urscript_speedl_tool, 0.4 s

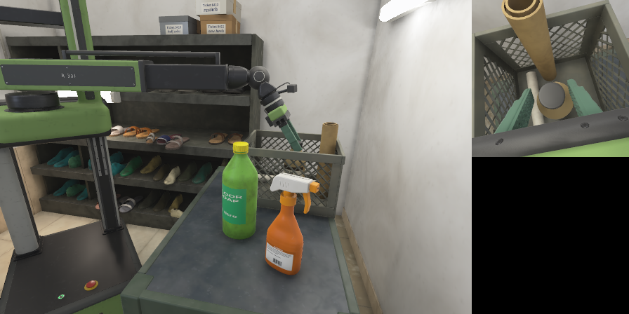R 210 240 804, 54 83 -16, -28 -1 -96, 57. Camera 425, 0 33 94, 100 -1 0

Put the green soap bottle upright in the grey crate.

speedl(in_tool([0.041, 0.001, -0.062, 0.00, 0.01, 0.00]), a=5)
rq_move(122)
